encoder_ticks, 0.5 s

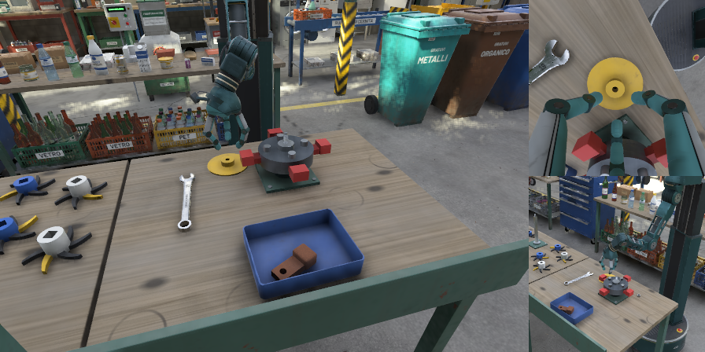R joints -10 22 95 -33 -93 -130, 528 19 79, 0 1 -100, -66 76 1, 50, tips 0 -33 153, 29 17 153, -29 17 152. Torso joints 692. Base. Camera 1281 190 478, -82 -8 -57, -7 100 -3
1934,2297,3131,1670,986,568,50,0,-33,153,29,17,153,-29,17,152,692,0,0,2048

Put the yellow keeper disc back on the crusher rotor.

1945,2290,3119,1672,1007,576,50,0,-33,153,29,17,153,-29,16,152,692,0,0,2048
